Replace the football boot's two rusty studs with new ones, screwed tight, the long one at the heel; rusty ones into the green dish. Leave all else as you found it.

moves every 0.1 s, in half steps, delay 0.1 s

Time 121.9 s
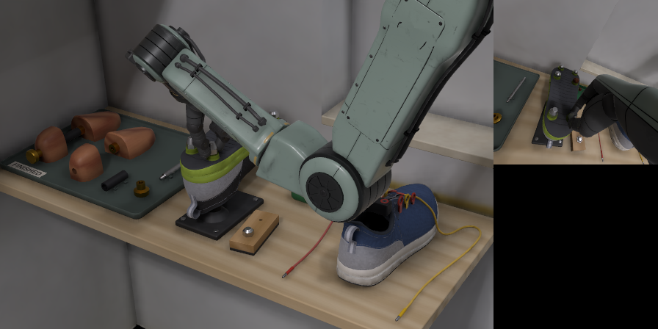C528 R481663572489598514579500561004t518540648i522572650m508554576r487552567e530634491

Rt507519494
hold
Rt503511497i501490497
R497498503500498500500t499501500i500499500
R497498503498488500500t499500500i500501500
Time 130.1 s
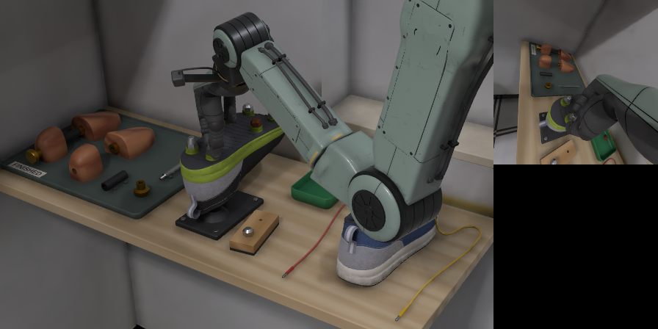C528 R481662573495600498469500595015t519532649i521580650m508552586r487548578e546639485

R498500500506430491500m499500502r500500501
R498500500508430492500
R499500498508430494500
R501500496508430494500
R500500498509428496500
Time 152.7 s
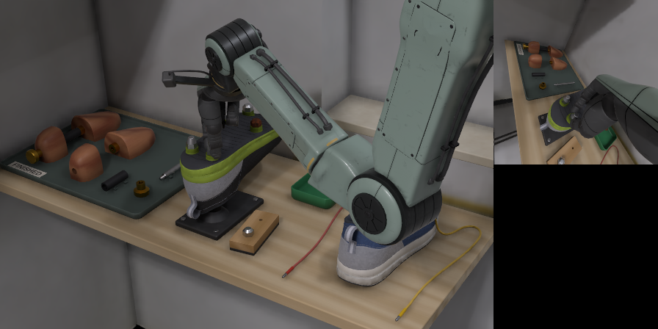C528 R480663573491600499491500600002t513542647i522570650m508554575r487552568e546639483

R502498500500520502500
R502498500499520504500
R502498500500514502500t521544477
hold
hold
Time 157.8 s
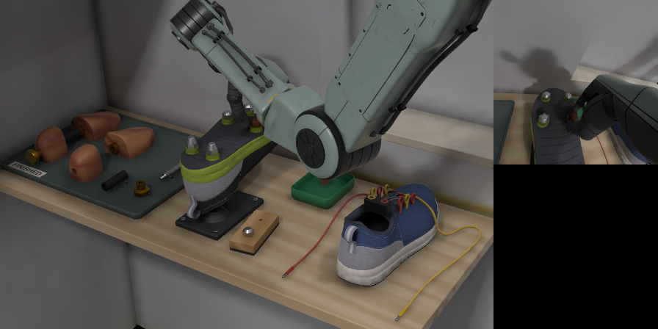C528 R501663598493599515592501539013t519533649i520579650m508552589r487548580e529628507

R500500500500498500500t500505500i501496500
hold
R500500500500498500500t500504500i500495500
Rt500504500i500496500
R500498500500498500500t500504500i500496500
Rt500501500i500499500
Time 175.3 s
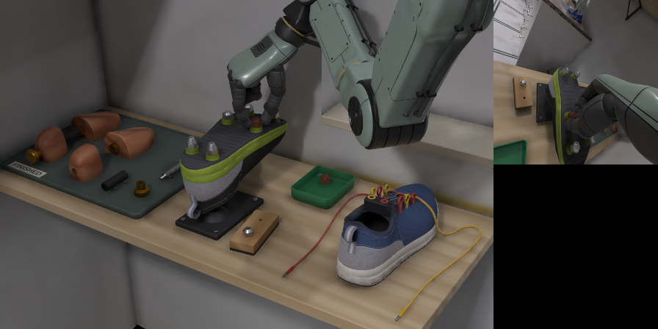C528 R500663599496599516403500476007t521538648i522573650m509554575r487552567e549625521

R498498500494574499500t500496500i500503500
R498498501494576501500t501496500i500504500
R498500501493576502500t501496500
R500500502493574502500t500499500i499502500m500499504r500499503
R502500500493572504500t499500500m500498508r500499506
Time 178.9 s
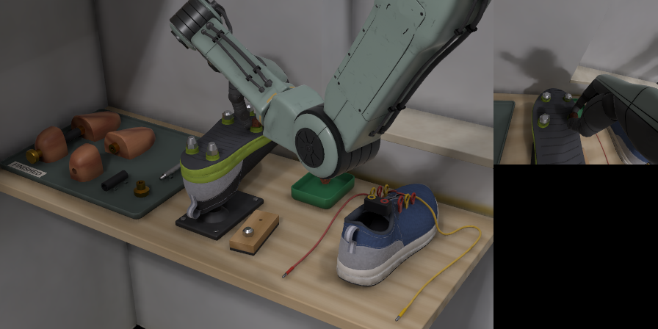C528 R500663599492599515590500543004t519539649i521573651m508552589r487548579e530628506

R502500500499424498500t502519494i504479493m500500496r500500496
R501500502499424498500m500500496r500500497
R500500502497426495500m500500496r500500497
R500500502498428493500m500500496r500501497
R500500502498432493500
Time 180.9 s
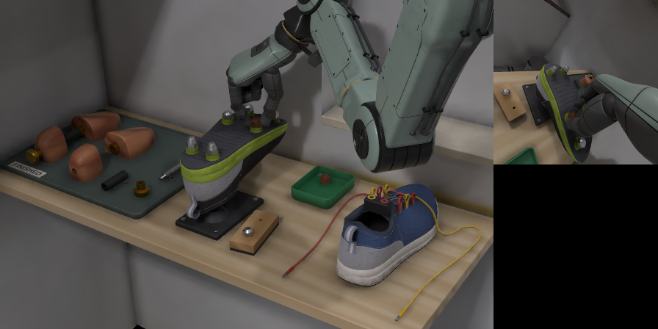C528 R500663598499599516400500498004t521539649i522571651m508554576r486551567e549629514

R501502502500456500500
R501502502500478500500
hold
R500502502499500498500
hold
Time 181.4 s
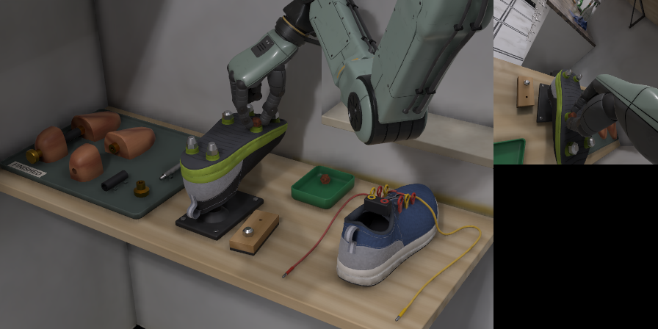C528 R500663598493598516407499464004t521539649i522571651m508554576r486551567e549624522

hold
Rt500513496i501488496
R500502502500504500500t500503499i500497499
R500502502500520500500t500499500i500501500
R500500502498538500500
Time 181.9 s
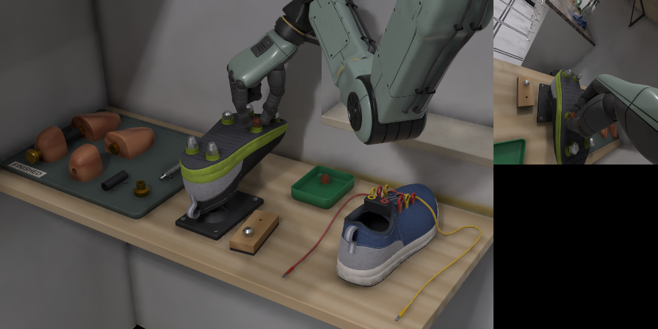C528 R500663598494598516406499467005t521539649i522572651m508554576r486551567e548624522

R498500501496558499500t500499500
R498500501494574499500t500499500i500500499
R498498500494578499500t501496500i500503500
R498498500494576501500t500494499i499507499m500500502r500498505
R500498502493574502500t499494499i498507499m500499509r500499506
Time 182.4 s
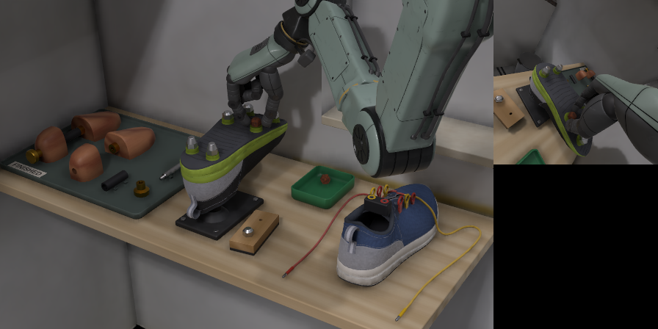C528 R500663599504599512404500528011t521535649i522575651m508554576r486551567e549631511

R500500502493572504500t498498500i498504500m500498509r500500508
R500500502492570506500t499502500i499500500m500499508r501499507
R502500500492568508500m500500505
R502500500494568509500m500500503r501498504
R502502500496570509500m500501502
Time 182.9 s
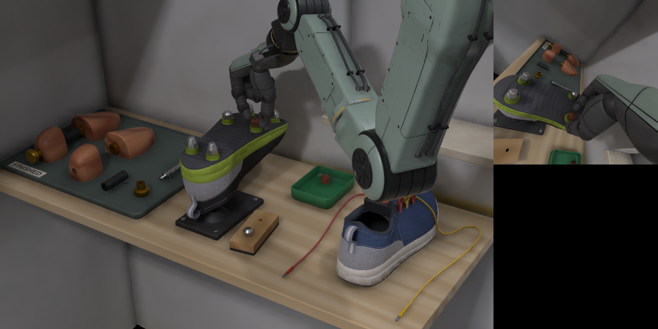C528 R501662599502600501442500582013t520533648i520580650m508552588r487549578e548635501

R500500500496570509500t499500500m500501502
R500500498496570509500
R502500499498568510500
R502502499500568510500
R500502498502568509500
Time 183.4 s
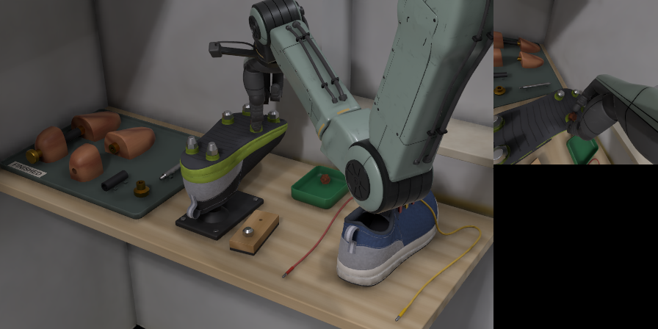C528 R501662599492600500505501600014t519534648i520579650m508553590r487548580e545636497

R499500498502570507500
R499500498502572507500
R499502498503572505500
R499502498503574503500
R497502497502578500500
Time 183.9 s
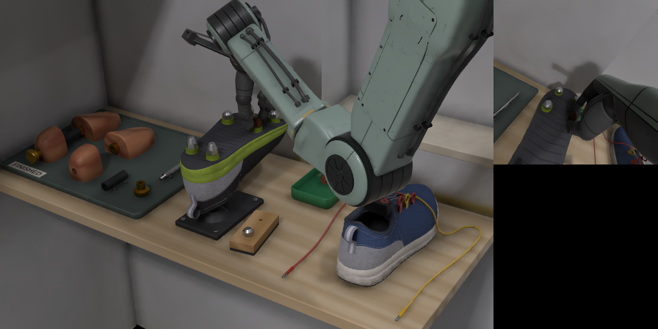C528 R501663598488599511567500575014t519534648i520579650m508553590r487548580e538634499

R497502497500576500500
R496502499498562500500
R498502500498542500500
R498500500498520500500
R500498498498506500500
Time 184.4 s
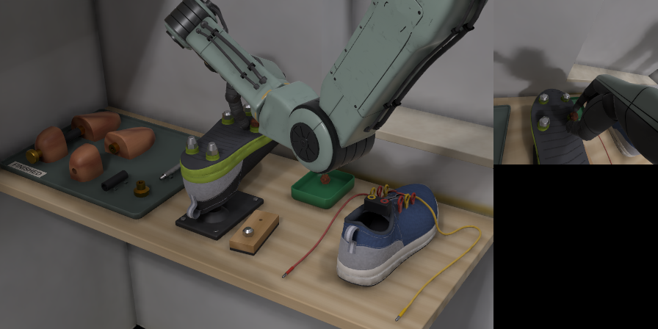C528 R500663598495598517596500528014t519534648i520579650m508553590r487548580e527626509

hold
R500500500
Rt500501500i500498500
R500500500500498500500t500504500i500496500
R500500500i500496500
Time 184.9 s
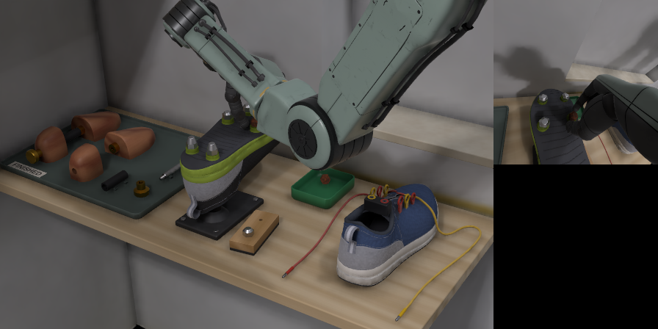C528 R500663598495599516596500527013t519534648i521578650m508553590r487548580e526625510

R500500500500498500500t500504500i501495500
Rt500503500i501495500
R500500500500498500500t500503500i501495500
R500500500500492500500t500503500i500501500
R500502500500478500500t500501500i500497499
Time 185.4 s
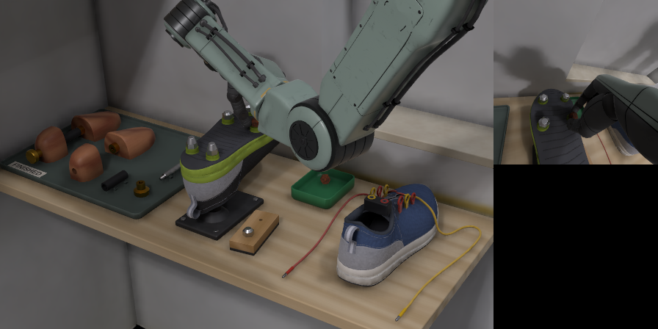C528 R500663598495599516596500530006t520539649i521574651m508553590r487548580e527626510

R502502500500458500500t500508498i501489497m500500497r500501498
R502500500500438500500t501514495i503482494m500499496r500500496
R502500500498426500500t501517494i503480493
R501500502497424497500t502518494m500500496r500500496
R501500502497426497500m500500496r500500497
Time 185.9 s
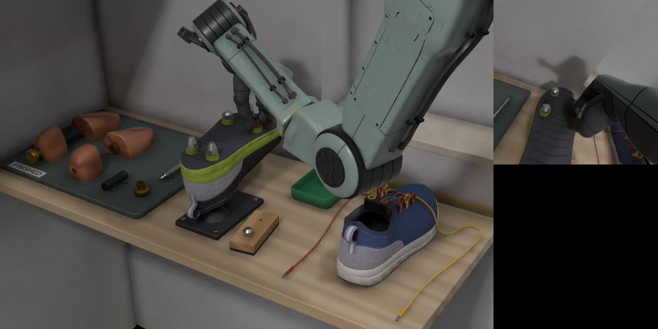C528 R501663598489599510569501573003t520540648i521572650m508552586r487548576e535632501

R500500502497428495500m500500496r500500497
R500500502498428493500m500500496r500500497
R500500502499430494500
R500500502499432494500m500500496r500501497
R498500501500432490500
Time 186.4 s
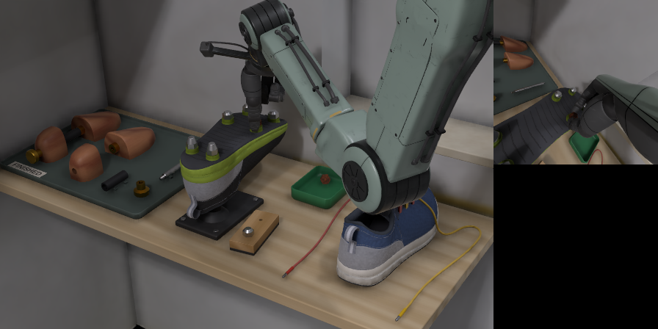C528 R500663599492600500508500600003t520540648i521572650m508553580r487548571e544636496

R498500501500432490500m500500497r499501498
R498500501502432490500
R498500500504430491500m500501498r500501498
R498500500506430491500
R498500500506432491500m500501499r500502499
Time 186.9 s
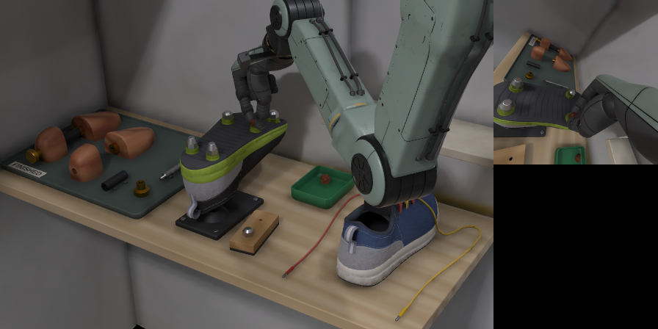C528 R500663599502600501445500584004t520540648i521571650m509553576r486550568e548635499

R500500500506430493500
R500500500507430496500
R500500500507428496500
R502500500507426498500
R502500500506424499500
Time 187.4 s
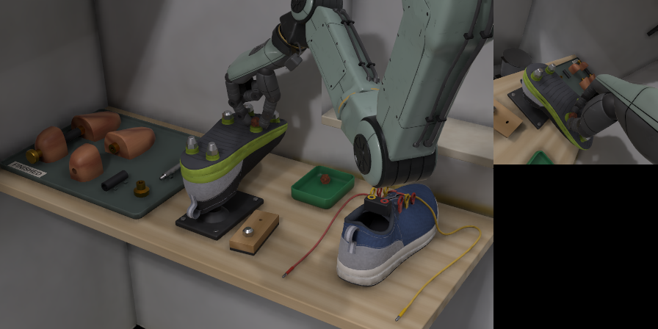C528 R500663598504599512405500531004t520540648i521571650m509554576r486552568e549633507

R502502500506422499500
R503500503504426501500
R501500502500440500500
R501500502500460500500
hold
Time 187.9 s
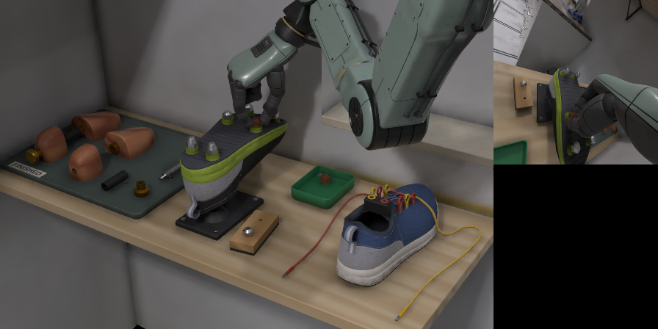C528 R500663598494599516405500468004t521540648i521571650m509554576r486552568e549625521

hold
hold
Rt500510497i502490497
R499500504498504500500t500501500i500499500
R499500504498520500500t500499500i500501500
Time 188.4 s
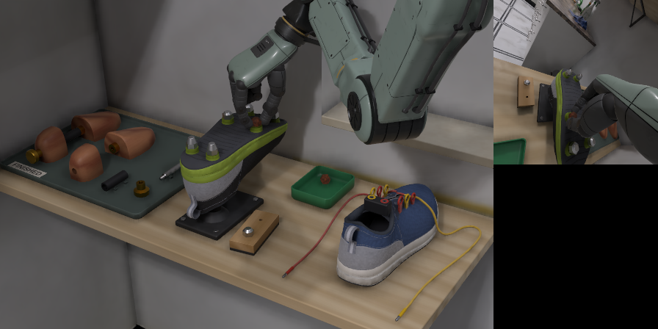C528 R500663598493598516406499465004t521539648i521572650m509554576r486552568e548624523

R500500502498538500500
R498500500496558499500t500499500i500500499
R496498499496572499500t500499500i500501500
R498498500494578499500t500496500i499504500
R498498501494576501500t500496500i499504500
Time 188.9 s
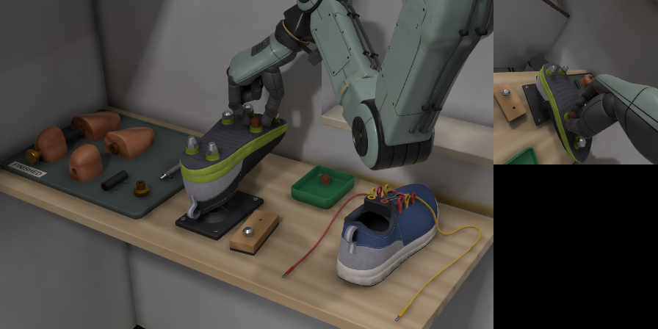C528 R500663599502599514401500513009t521536649i521574650m509554576r486552568e549629513

R500498502493574502500
R500500502493572504500t500499500m500499505r500498504
R500500502492570506500t499500500i500501500r500499506
R502500500492570508500m499499509r500499506
R502500500494568509500m499500506r500499507
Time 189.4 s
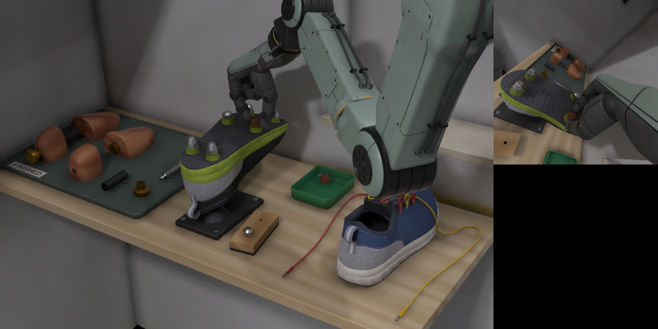C528 R500662599503600503432500574013t520533649i520578650m509553580r486550572e548634502

R502502500494568509500m500501505
R502500500496570509500m500500503r500499505
R502500500498570510500m500500503
R500500498500570510500m500500503
R500500498500568510500
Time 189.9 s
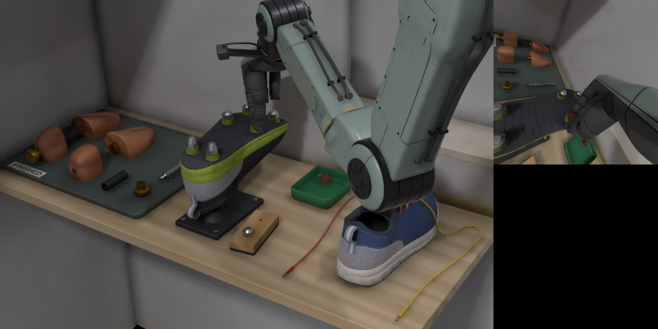C528 R501662599494600499492500600013t520533649i521579650m508552587r486549580e546636497

R500502498500568508500m500500502
R500502498502570507500
R499500496502570507500
R499500496503572505500
R499502498503576503500
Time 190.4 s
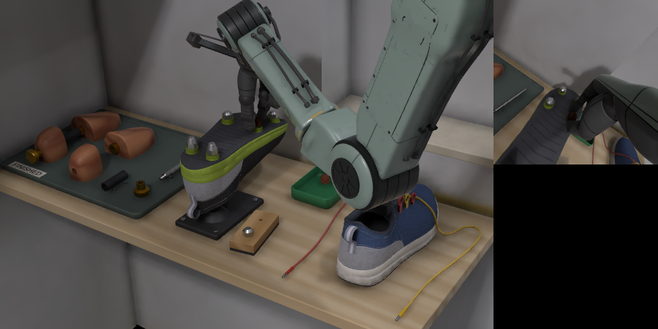C528 R501662598487599508555501583013t520533649i521579650m508552590r486549580e540635497

R496504499502578500500
R496502499500574500500
R496500499498562500500
R499500498498544500500
R499500498498522500500
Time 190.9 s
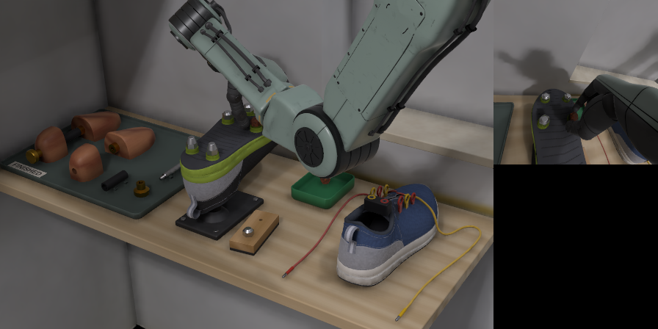C528 R500663599494598517595500532013t520533649i521579650m508552590r486549580e528627508

hold
R500500500
hold
Rt500503500i500498500
R500500500500498500500t499505500i500496500
Ri500496500
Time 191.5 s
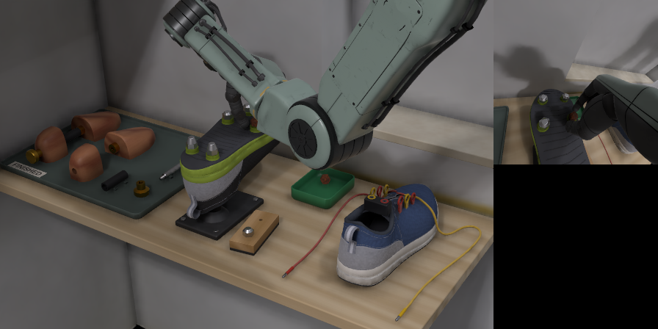C528 R500663598495599516596500527013t520534649i521578650m508552590r486549580e526625510

R500500500500498500500t500505500i501495500
R500500500500498500500t500505500i500495500
R500500500500498500500i500498500
R500500500500492500500t501505498i501495498m500500499r500500499
R502502500500478500500t501512496i502488496m500500496r500500496
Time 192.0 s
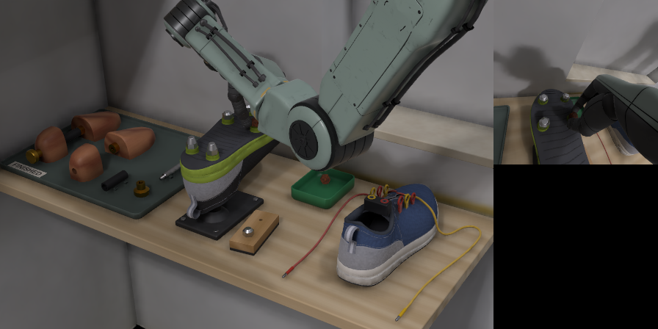C528 R500663598495599516596500529005t519539649i521574651m508552590r486549580e527626510

R502502500500458500500t502518493i503481493
R502500500500438500500m500500496r500500496
R504500501498426500500t502518494m500500496r500500497
R503500503497424497500m500500496r500500497
R501500502497426497500m500500496r500501497
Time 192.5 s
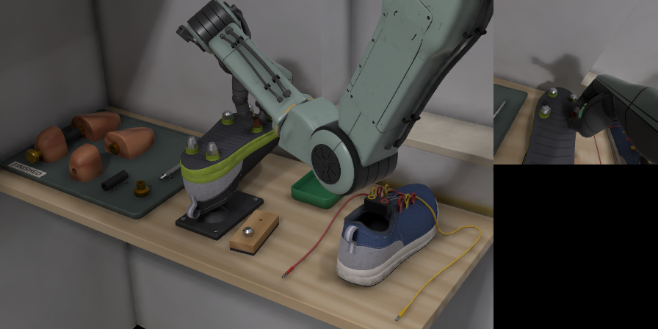C528 R501663598489599511574501568003t519541648i521572650m508553584r486549575e535632501

R501500502497428495500
R501500504498428493500m500500496r500501497
R499500504499430494500
R500500502500432492500m500500497r500501497
R500500502500432490500m500501497r500501497
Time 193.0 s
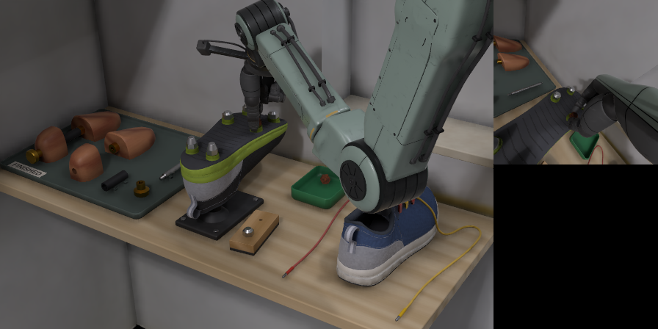C528 R500663599491600501514501599003t520540648i521572649m508553579r486550570e544636496

R500500502500432490500
R500500502502432490500
R498500501504430491500
R498500501506430491500
R500500502506432493500
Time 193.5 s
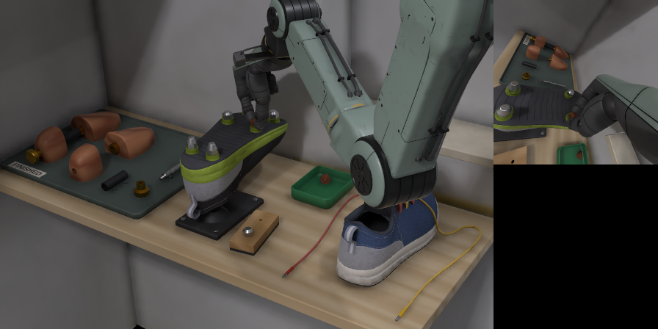C528 R500663599502600501451500587004t520540648i521572649m508554576r486551567e548635499

R500500500506432493500
R500500500508430494500
R500500500507428496500
R502500500507426498500
R501500502506424499500
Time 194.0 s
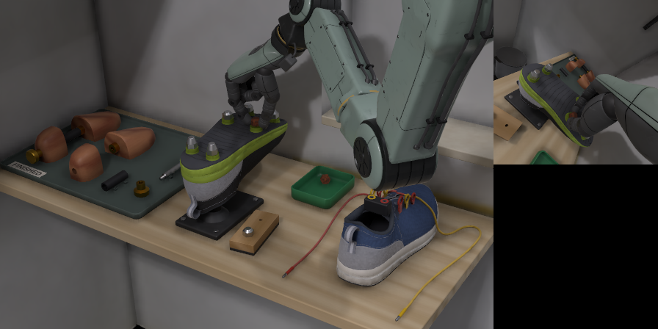C528 R500663598505599511408500538004t520540648i521572649m508554576r486551567e549633507

R501502502506422501500
R503500503504426501500
R501500504500440500500
R501500504500460500500
R499500504500482500500
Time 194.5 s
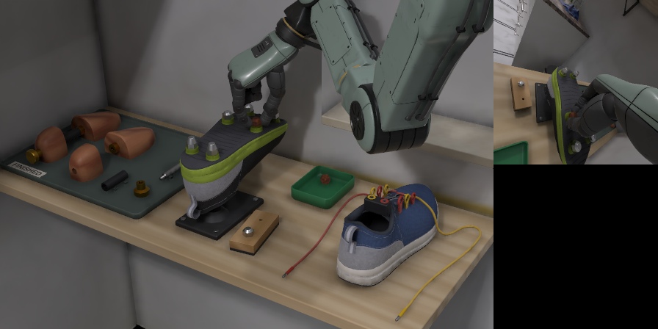C528 R500663598495599516404500472004t521540648i521572649m508554576r486551567e549625521

hold
R500500502t499519494r500501500
hold
Rt499510497i501491497
Rt500501500i500499500r500499500
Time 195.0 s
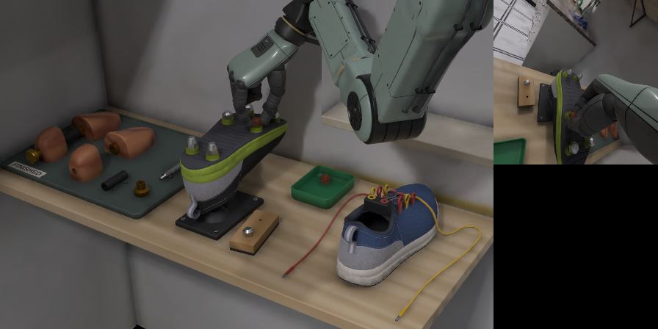C528 R501663598494598516406500465004t521540648i521572649m508554576r486552567e548624523

R499500504498510500500t500499500i500501500
R497500503498526500500
R498500501498546500500t500499500
R498498500496566499500t500499500i500501500
R499498498494576499500t500497500i499503500
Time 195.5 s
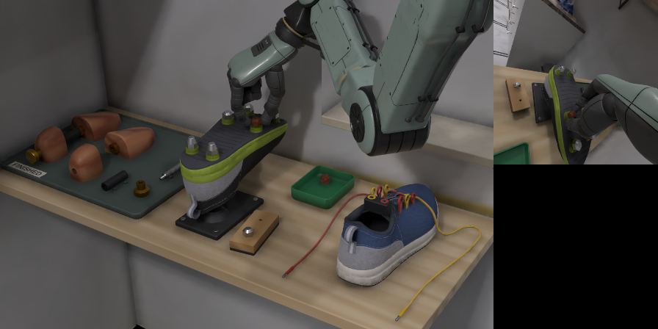C528 R500663599498599515401500490007t521538649i521574650m508554576r486551567e549627518

R498498500494576501500t500497499i499503499
R498498501493576502500t500497499
R500500502493574504500t500498500m500500501r500500501
R500500502493570504500i500501501m500499506r500498506
R500500502492568506500t499500501m500498509r500499507
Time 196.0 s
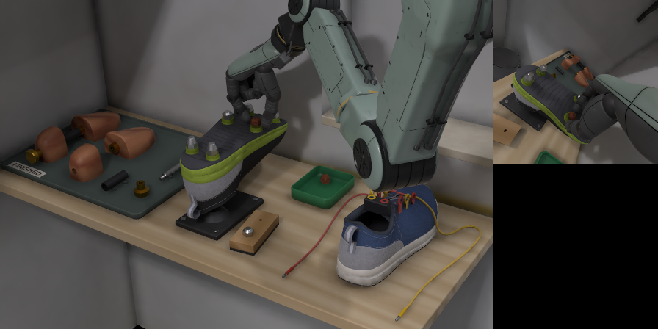C528 R500663599504600506418500558013t521534648i521577649m508554576r486551568e549633505

R501500502494570507500t499500500i500501501m500499505r500499507
R502500500494570509500t499500500m500500503r500499506
R502500500495570511500m500500503r500499505
R502500500496570509500
R502500499498568510500r500500502
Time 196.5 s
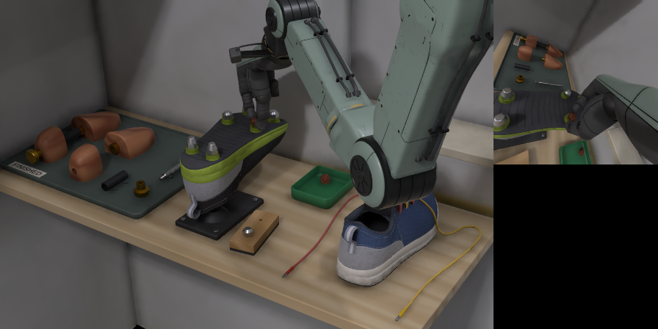C528 R501662599497600499472500596013t520534649i521579650m508552585r486548578e547636498

R500500498500568510500m499500503
R500502498500568508500
R500502498500568508500m500500503
R500500498502570507500m500501502
R501500496503572505500
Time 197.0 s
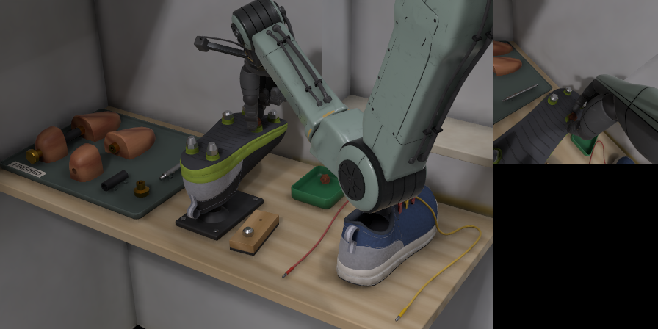C528 R501662599488599504536501593013t520534649i521579650m508552589r486548580e543635497

R499502496503574505500
R497502497501576502500
R494502499502578500500
R496502499500570500500
R498502500498556500500
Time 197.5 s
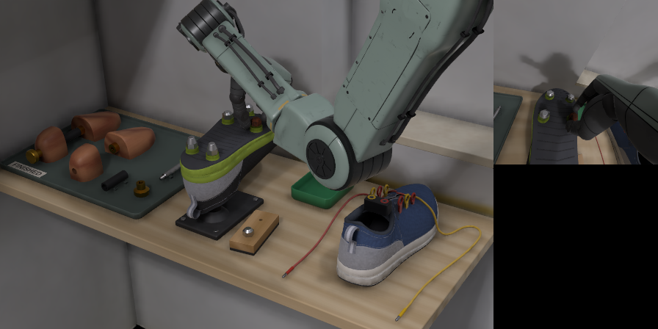C528 R501663599491598516588500547013t520534649i521579650m508553590r486548580e532630504

R498500500498534500500
R499498498498514500500
R500500498
hold
hold
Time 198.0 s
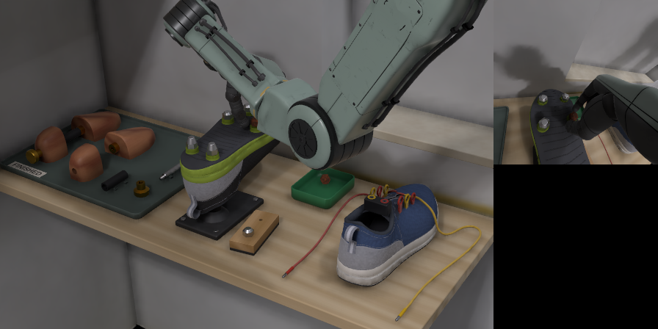C528 R501663598495599516596500527013t520534649i521579650m508553590r486548580e526625510

R500500500500498500500t500504500i500496500
Ri500495500
R500500500500498500500t499505500i500495500
Rt499504500i500495500
R500500500500498500500t500504500i501495500
Ri501496499
